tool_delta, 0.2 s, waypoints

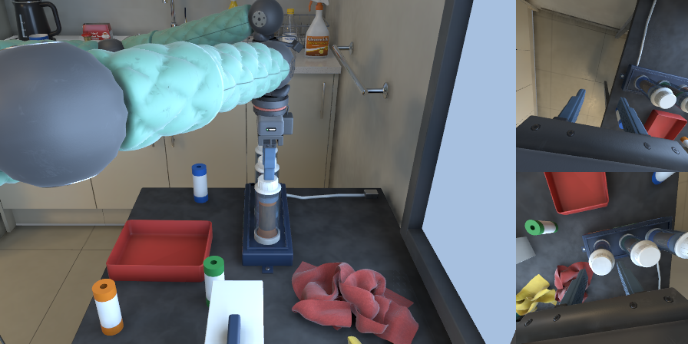R 22 422 789, -1 100 0, -3 0 100, 54. L 21 392 1131, 0 100 0, 0 0 -100, 59. Camera 1416, 0 48 88, 100 0 0

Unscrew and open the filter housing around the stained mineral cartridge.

R500500499500499552500 L500500500500500500500
